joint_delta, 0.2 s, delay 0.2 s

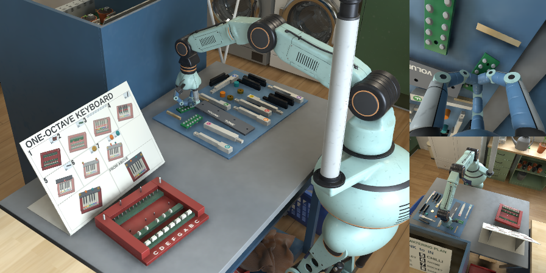R joints -17 67 49 -1 60 14, 646 207 23, 0 0 -100, 100 8 0, 0, tips 0 -6 132, 5 3 132, -6 3 132. Torso joints 320. Base. Camera -810 1172 1140, 66 -47 -59, -58 -82 1

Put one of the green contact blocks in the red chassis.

R497514465500522503541t500476503i520511501m481511501 B500500500
